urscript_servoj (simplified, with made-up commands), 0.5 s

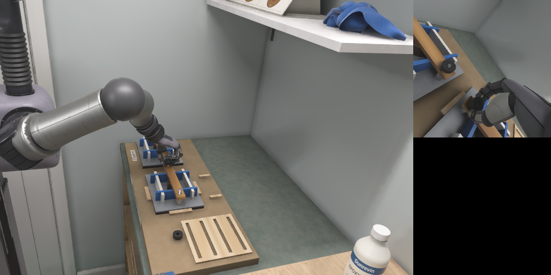R joints 126 25 51 123 65 55 -79, 457 6 97, 0 0 -100, 100 10 0, 24, tips 13 21 105, 20 58 105, 5 57 105, -8 34 55. Torso joints 730. Base. Camera 236 -925 679, 31 84 -45, 95 -31 9
servoj([2.2063, 0.4370, 0.8967, 2.1385, 1.1356, 0.9610, -1.3856])
rq_move(178)
set_thumb([0.013, 0.021, 0.105])
set_index([0.020, 0.058, 0.105])
set_middle([0.005, 0.057, 0.105])
set_ring([-0.008, 0.034, 0.055])
set_torso([0.730])
set_base([0.000, 0.000, 0.0000])

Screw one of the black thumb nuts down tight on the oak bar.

servoj([2.2080, 0.4426, 0.8941, 2.1386, 1.1340, 0.9512, -1.4003])
rq_move(231)
set_thumb([0.013, 0.028, 0.103])
set_index([0.019, 0.052, 0.104])
set_middle([0.005, 0.053, 0.104])
set_ring([-0.008, 0.034, 0.052])
set_base([0.000, 0.000, -0.0001])
